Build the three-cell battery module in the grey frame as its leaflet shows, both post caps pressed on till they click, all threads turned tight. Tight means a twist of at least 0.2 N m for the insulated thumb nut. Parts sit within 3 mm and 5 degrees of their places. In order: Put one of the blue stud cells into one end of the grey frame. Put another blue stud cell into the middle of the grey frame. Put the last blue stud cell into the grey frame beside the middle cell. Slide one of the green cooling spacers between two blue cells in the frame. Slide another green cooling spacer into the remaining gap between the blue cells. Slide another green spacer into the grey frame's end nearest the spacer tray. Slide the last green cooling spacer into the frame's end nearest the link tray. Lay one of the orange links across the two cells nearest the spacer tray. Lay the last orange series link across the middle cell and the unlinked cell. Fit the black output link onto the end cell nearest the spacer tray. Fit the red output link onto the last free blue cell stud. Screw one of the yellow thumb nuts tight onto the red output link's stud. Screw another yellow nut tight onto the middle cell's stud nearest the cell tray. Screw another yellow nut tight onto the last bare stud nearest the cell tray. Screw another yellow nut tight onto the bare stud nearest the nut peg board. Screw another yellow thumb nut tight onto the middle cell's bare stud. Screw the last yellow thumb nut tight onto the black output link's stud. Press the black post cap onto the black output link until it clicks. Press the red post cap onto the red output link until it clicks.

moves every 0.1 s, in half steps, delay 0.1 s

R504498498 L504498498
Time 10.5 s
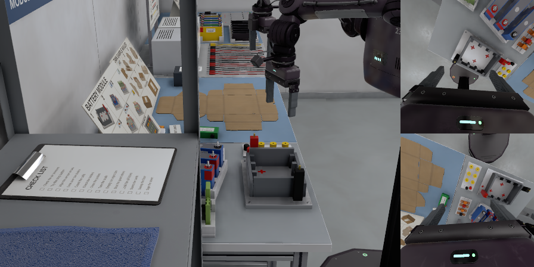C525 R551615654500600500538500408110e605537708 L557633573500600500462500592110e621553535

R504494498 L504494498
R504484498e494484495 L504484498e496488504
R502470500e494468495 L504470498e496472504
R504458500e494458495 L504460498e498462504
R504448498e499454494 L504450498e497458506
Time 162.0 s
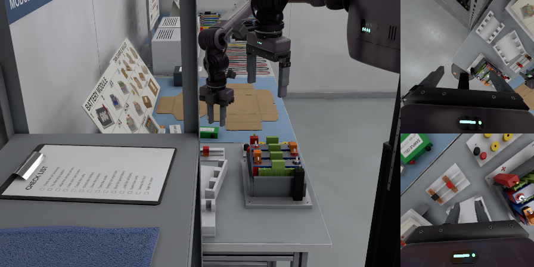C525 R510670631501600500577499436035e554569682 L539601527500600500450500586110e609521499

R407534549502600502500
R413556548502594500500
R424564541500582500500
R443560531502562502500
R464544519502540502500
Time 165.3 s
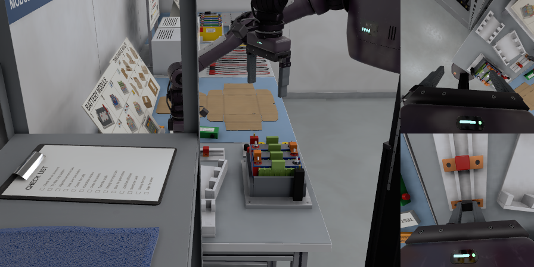C525 R481703646500600500497500400024e543592652 L540601527500600500450500586110e609521499

hold
R508494501
hold
hold
R506496499
R508494497500498500500
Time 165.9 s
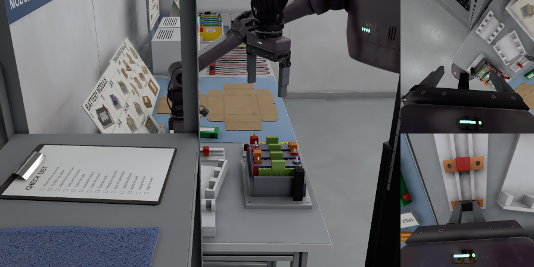C525 R481703646500600500497500400024e544591653 L540601527500600500450500586110e609521498

R513488493500492500500
R524476484500482500500
R541458470500466500500
R554442459500452502500
R565428448500440500500
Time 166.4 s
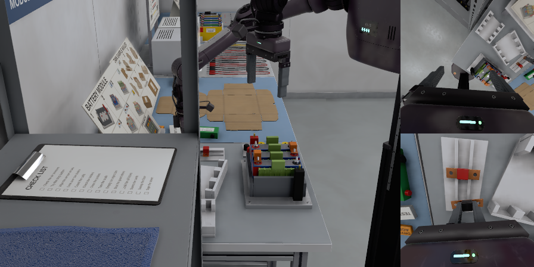C525 R487696642500600501517501401024e545587662 L539601527500600500450500586110e609521498

R574420439500430498500
R581414432500422498500e511456535
R592410421498410500500e506458525
R601418415500402498500
R605442416500400498500
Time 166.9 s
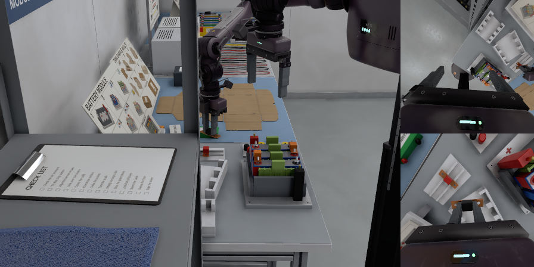C525 R512672621499600500585501448024e550572677 L540601527500600500450500586110e609521499

R603466414500398498500
R603484414500398500500
R603494414500400500500
R603498414500400498500e464520438
R603498414500400498500e456508419
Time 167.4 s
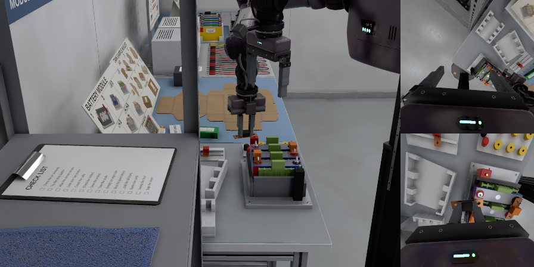C525 R538667600499600500594501533024e546575671 L539601527500600500450500586110e609521499

R603498414498400500500e451490401
R603498416498402500500e453480383
R598496421500406500500e462480372
R585500432500416500500e478486379
R565512448500436500500e491498405
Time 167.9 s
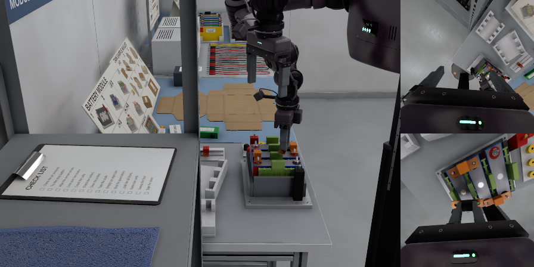C525 R565667577500600499528500596024e534573642 L540601527500600500450500586110e609521499

R544516466500460500500
R522512484500482500500
R508508497498494500500
hold
hold
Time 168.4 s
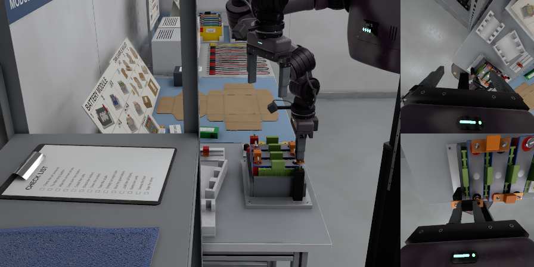C525 R572671571500600499502501600024e534574627 L540601527500600500450500586110e609521499

hold
R504498498
hold
hold
R500500500
hold
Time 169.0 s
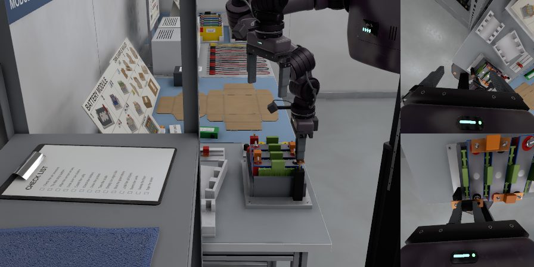C525 R572671570501600499502501600024e534574627 L540601527500600500450500586110e609521499

hold
R502504502502500502500
R502508502
R502508500
R502508500
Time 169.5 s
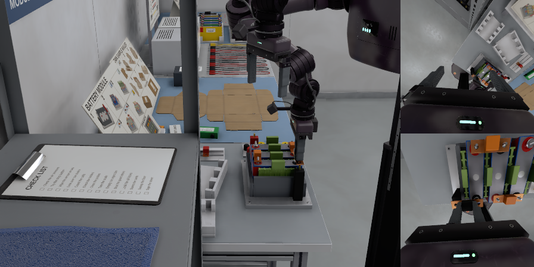C525 R572672571500600500502500600024e534575627 L540601527500600500450500586110e609521499

R502510500
R502512500
R502512500502498500500
R504512500
R504508500
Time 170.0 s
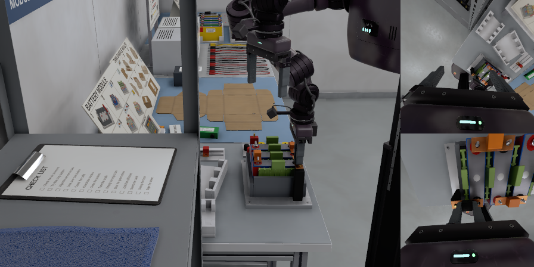C525 R572675571500600500501500600024e534577626 L540601527500600500450500586110e609521499

R502506500
hold
hold
hold
hold
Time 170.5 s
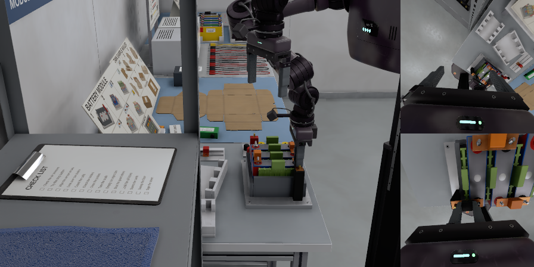C525 R572677571500600500501500600024e535578626 L540601527500600500450500586110e609521499

R502500500500500500510
R502500500500500500504
R502496500
R502486500
R500474502
R497462506
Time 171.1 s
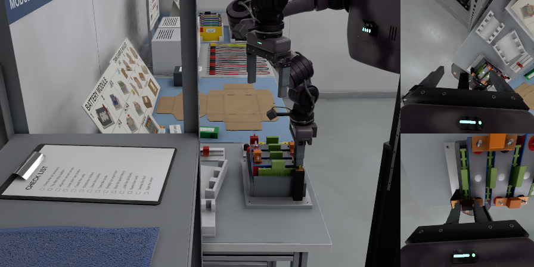C525 R572675571500600500501500600031e534577626 L539601527500600500450500586110e609521499

R486464523
R466480543
R443494565
R426498581500498500500
R419500593500498500507e523466613
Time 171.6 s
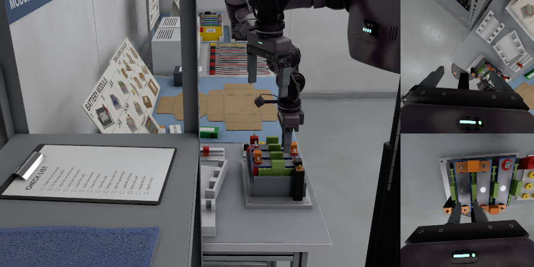C525 R559669585500600500500500600028e535570647 L540601527500600500450500586110e609521499

R416500594500498500500
R416498594
R416498594500498500500
R416498594502496502500
R414498594
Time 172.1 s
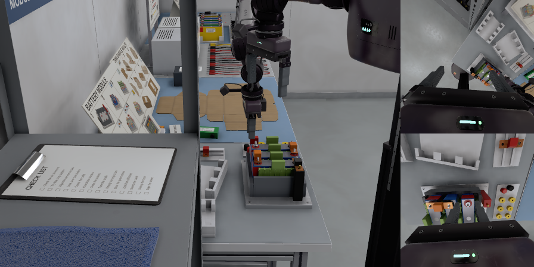C525 R537670609500600500499500600035e544564670 L540601527500600500450500586110e609521499

R415506592500498500500
R414518594500498500500
R419538593500498500500
R421560587500498500500e489508487
R432566574e477512472
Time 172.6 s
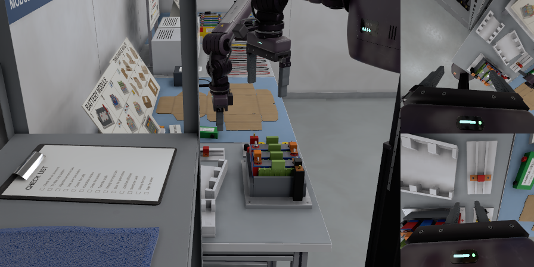C525 R513676635501600500497500600035e552563681 L540601527500600500450500586110e609521499

R450556555502498502500
R473538531
R491518513
hold
hold
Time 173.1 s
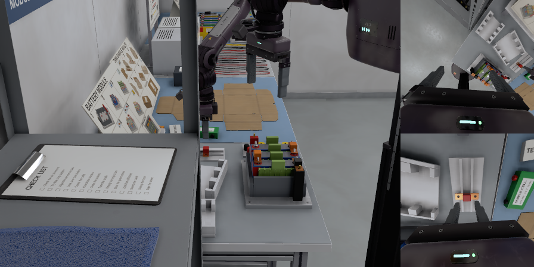C525 R503688646501600501496499600035e548567676 L539601527500600500450500586110e609521498

hold
hold
hold
hold
R502502498500506500500
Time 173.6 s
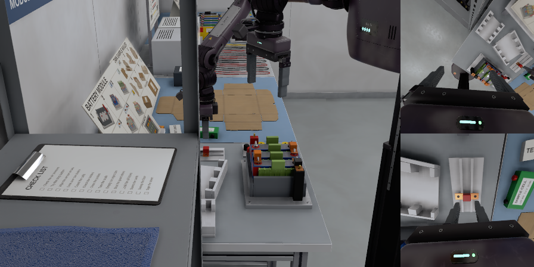C525 R503688646500600501496499600035e548567676 L539601527500600500450500586110e609521499

R504510498498512500500
R504528498500510502500
R502546498500506502500
R502552498
R502548500
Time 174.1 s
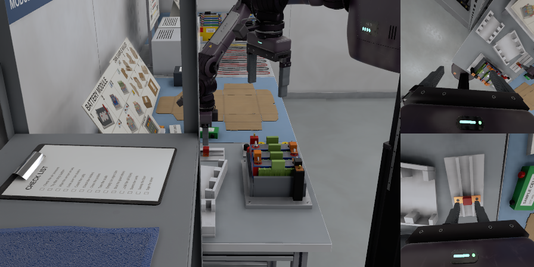C525 R503696646500600500503500600035e547570673 L540601527500600500450500586110e609521498

R504534498
R504516498
hold
R502498500
R502498500500500500479
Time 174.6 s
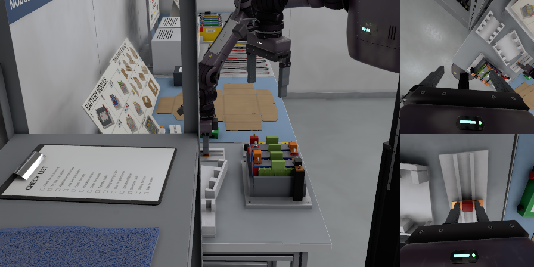C525 R503703645500600500503500600035e545575669 L540601527500600500450500586110e609521498

hold
hold
hold
hold
R504498500
hold
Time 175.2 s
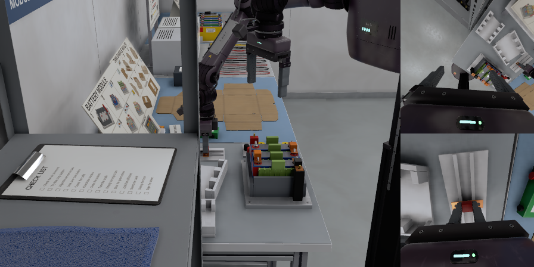C525 R503703646500600500503500600024e545575669 L540601527500600500450500586110e609521498

hold
R506494497
R515484489
R533464475
R554442459
R576418441
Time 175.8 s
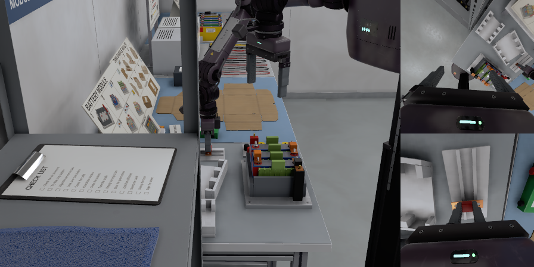C525 R506699643500600500503500600024e546572672 L539601527500600500450500586110e609521498

R591404431
R598402425
R598408423e505478509
R589428430
R578450439
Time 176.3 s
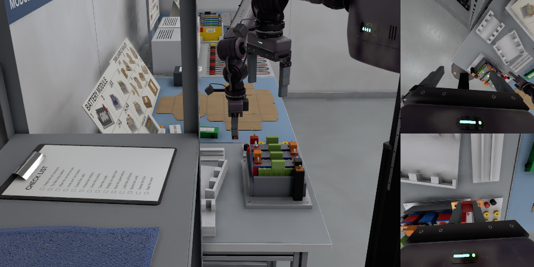C525 R530675624499600499503501600024e553564682 L540601527500600500450500586110e609521499

R559484456
R537508471
R519512486
R508508497500498500500
hold
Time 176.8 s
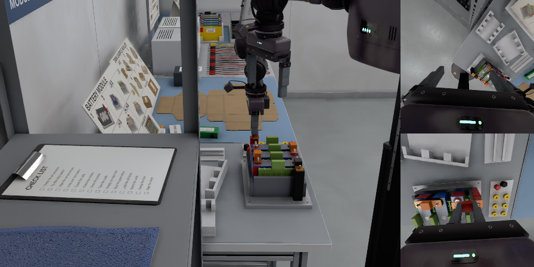C525 R543671614500600500503500600024e549564678 L539601527500600500450500586110e609521499

hold
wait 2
R502498498
hold
R502498498
hold
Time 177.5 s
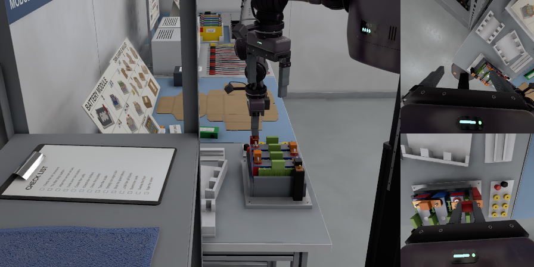C525 R543671614500600500502500600024e549565678 L539601527500600500450500586110e609521499

hold
R502500500
R502504498500502500500
R504508498
R504508498
R502510500
R502510500
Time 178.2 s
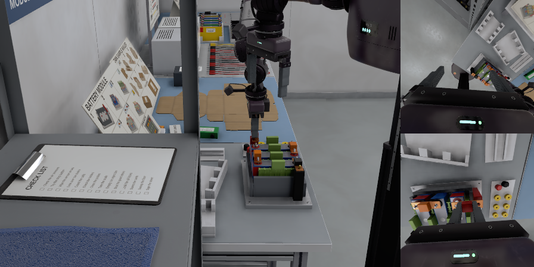C525 R543673613500600500503500600024e549565677 L540601527500600500450500586110e609521499

R504512500
R504512500
R502508498
R502504498
hold
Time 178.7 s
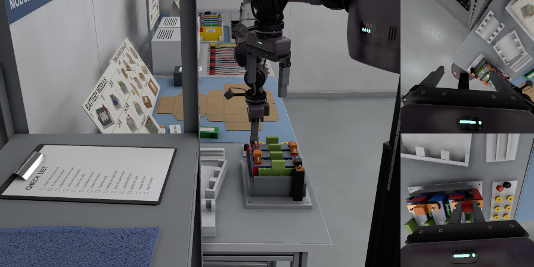C525 R543676613500600500503500600024e548566676 L540601527500600500450500586110e609521499

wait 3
R504500500500500500510
R504500500500500500504
R504494500
R502484500
R502464502
